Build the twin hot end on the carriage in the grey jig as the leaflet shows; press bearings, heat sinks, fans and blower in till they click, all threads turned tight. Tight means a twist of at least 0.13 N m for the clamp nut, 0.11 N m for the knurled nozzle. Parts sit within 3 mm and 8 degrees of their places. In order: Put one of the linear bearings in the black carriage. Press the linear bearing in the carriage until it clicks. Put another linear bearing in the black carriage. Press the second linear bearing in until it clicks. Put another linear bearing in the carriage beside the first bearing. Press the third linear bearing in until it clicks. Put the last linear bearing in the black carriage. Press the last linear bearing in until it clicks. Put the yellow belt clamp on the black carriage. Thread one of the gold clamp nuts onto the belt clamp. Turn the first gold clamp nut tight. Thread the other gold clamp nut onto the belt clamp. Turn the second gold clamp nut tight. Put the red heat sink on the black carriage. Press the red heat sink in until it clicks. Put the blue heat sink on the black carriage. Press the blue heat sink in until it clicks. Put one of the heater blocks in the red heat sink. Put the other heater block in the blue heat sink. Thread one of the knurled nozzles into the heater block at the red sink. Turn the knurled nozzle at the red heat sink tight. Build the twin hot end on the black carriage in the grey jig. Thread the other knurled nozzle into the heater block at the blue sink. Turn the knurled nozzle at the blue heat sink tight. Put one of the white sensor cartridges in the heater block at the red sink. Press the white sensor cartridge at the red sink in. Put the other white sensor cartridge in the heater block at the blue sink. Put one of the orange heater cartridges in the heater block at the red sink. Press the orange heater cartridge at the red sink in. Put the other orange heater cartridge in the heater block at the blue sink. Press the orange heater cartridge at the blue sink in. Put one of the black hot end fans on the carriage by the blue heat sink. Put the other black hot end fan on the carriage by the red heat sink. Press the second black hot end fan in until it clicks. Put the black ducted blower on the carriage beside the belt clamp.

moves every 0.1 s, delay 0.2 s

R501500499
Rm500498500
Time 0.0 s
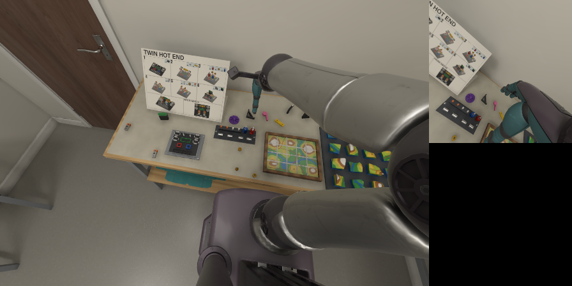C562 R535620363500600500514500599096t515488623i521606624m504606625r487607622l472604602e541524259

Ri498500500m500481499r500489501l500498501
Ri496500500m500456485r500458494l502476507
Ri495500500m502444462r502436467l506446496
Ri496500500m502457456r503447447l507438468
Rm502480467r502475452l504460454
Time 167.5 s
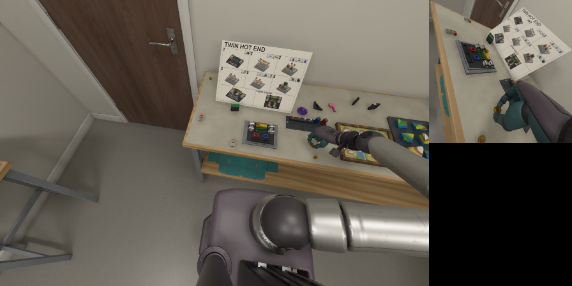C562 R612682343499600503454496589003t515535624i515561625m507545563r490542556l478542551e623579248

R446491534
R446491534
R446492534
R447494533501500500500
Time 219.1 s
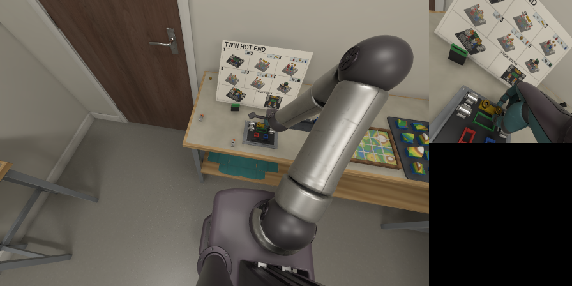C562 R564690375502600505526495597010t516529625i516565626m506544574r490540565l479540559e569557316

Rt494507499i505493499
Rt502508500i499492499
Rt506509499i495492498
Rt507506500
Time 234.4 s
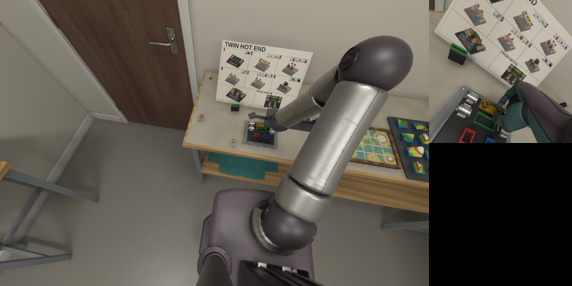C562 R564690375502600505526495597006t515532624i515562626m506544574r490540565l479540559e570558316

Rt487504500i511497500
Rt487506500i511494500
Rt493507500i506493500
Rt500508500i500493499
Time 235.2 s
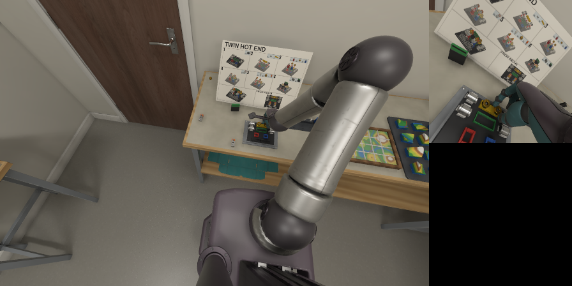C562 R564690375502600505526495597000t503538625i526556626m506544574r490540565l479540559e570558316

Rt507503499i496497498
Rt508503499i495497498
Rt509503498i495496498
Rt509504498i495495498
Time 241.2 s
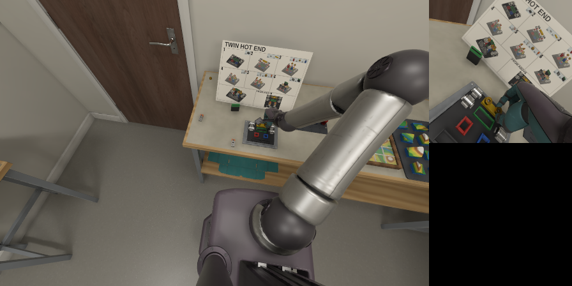C562 R564690376500600506501494600002t510535623i517558626m506545563r490542556l478542551e582560311

R500498499500522499500
R500498499500522499500
R500498499500522500500
R500499499500522500500
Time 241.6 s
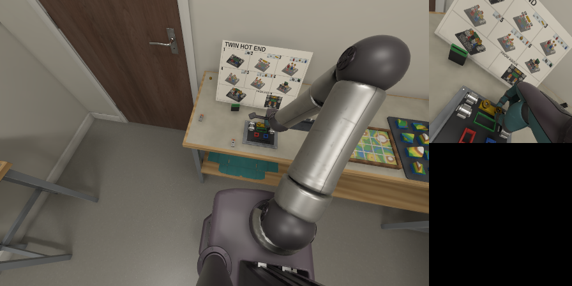C562 R564690376501600505529494596002t512535623i517559626m506545563r489543556l478542551e569558317

R500499499500521500500
R500499499500519500500t514540477i509459475
R500499499499517500500
R500499499499516500500
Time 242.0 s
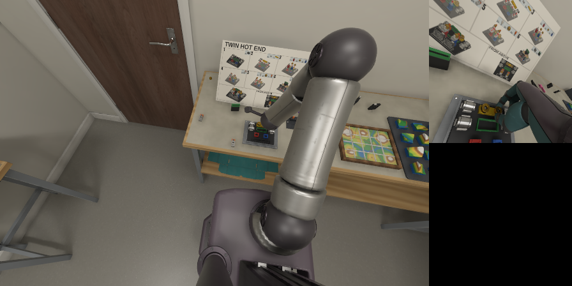C562 R564690376503600505553494585002t511535623i517558626m506545563r489543556l478542551e556557320

R500499499500515500500
R500499499500512500500
R500499499500508500500
hold
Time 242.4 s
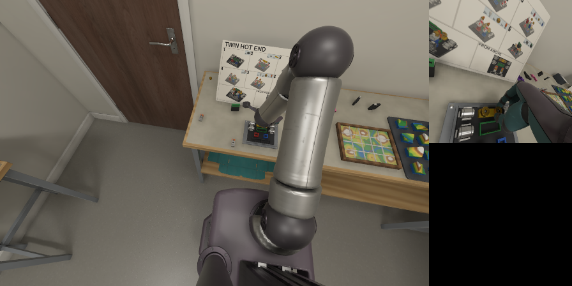C562 R564690376503600504568495573003t512534623i516559626m506545563r489543556l478542551e547557322

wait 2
Rt512532485i507468484
Rt504512497i501488496
Rt500499500i500501500
Rt500497500i500503500
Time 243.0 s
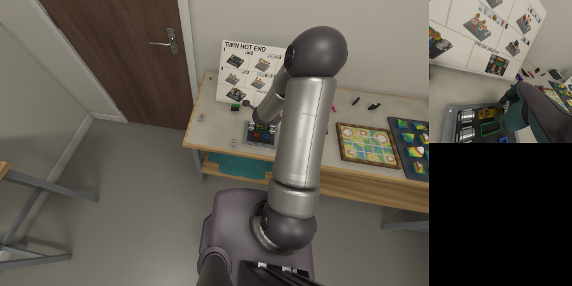C562 R564690376504600504571495570003t512535623i516559626m506545563r489543556l478542551e545557322

Rt501496500i500505500
Rt503494500i500506499m500498503r500498504l501498504
R501500499i499505499m500499503l500499503
Rt502498500i499502499m500499507r500498507l501498506
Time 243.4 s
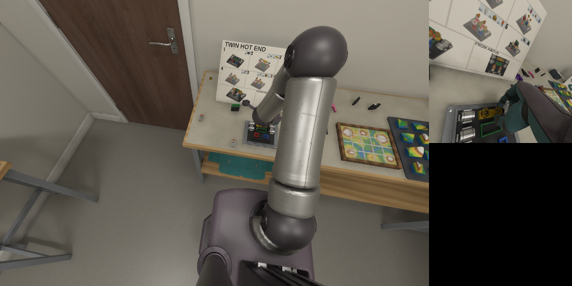C562 R564690376504600504571495570007t511532624i516562626m506545563r489543556l478542551e545557322

Ri499500500m500500504l500499503
Rl500500503
Rt501501500m500499504r500500502l500500502
Ri500499500r500500502
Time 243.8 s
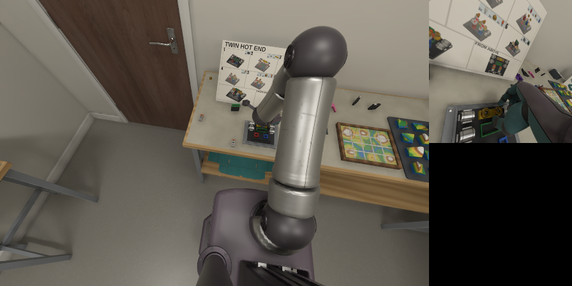C562 R564690376504600504572495570013t514527624i515567625m506544569r490541562l478540556e545557322

hold
Rm500500502r500500502l501500501
R501497499t500495500i500504500m500501502
R502488499r500499501
R505477499500498500500l500499501
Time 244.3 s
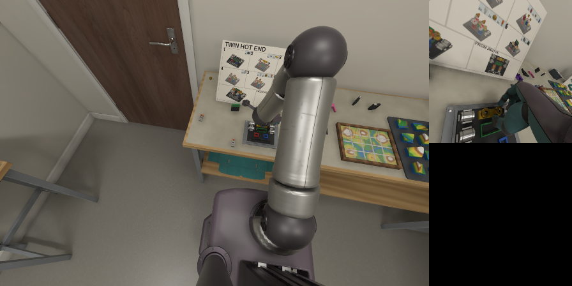C562 R564690376504600504572495570011t515528624i515566625m507542572r490541565l478540558e545557322

R519470500500494500500
R536469501500491500500
R552475502500488500500l501500500
R560482503500487500500e547492481
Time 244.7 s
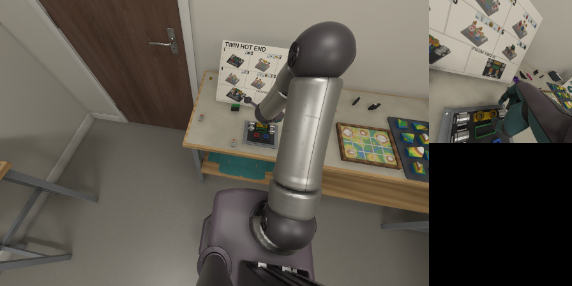C562 R566684376504600504570495572019t515523624i515570625m507543574r490540566l478539560e546552318

R563487503500486500500e556498481
R564490503500487500500e560502479
R564490503500487500500
R563490504500487500500
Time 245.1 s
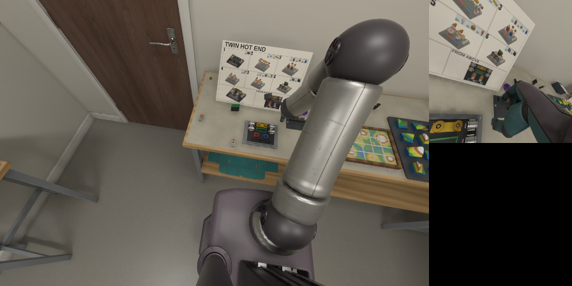C562 R586677377503600504558495582019t515523624i515570625m507543574r490540566l479539560e560549311

R563489504501486500500
R563490504501486500500
R564490503501487500500
R564492503501487500500
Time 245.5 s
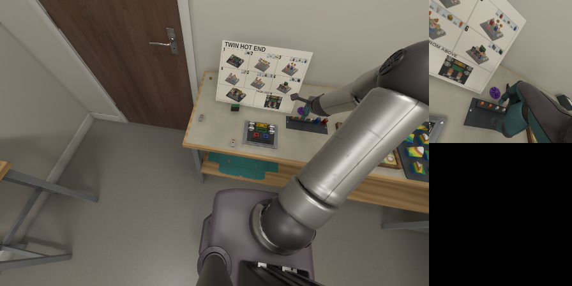C562 R605674379502600504545495589019t515523624i515570625m507543574r490540566l479539560e580551302

R560499503501487500500
R554507502500488500500
R538516501500491500500
R520520501501494500500
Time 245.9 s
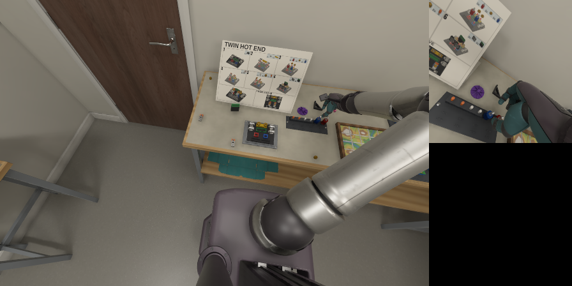C562 R628671381502600505530495595019t515523624i515570625m507543574r490540566l479539560e599560292

R506516500
hold
hold
R499499499
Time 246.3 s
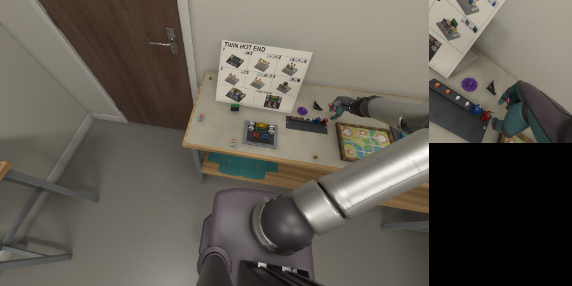C562 R644675378501600505519495598019t515523624i515570625m507543574r490540566l479539560e611569286

hold
R499500499
R499505499
R499511499
R499517499499500500500
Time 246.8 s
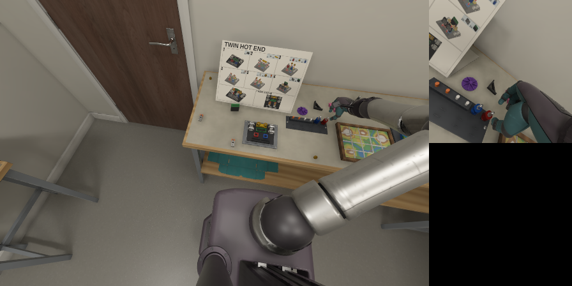C562 R644676378501600506519494598019t515523624i515570625m507543574r490540566l479539560e612569286

R500520500
R500520500
R499519499
R499514499
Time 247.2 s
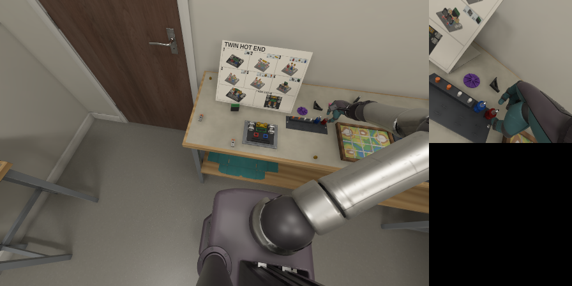C562 R644681378501600505519495598019t515523624i515570625m507543574r490540566l479539560e614573288

R499511499
hold
R499503499
hold
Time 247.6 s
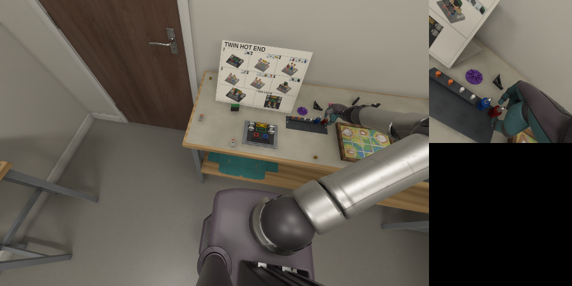C562 R644688378501600505519495598019t515523624i515570625m507543574r490540566l479539560e616577288

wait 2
Rt500504501i500495500
hold
Ri500495500
Rt500505500i500495500
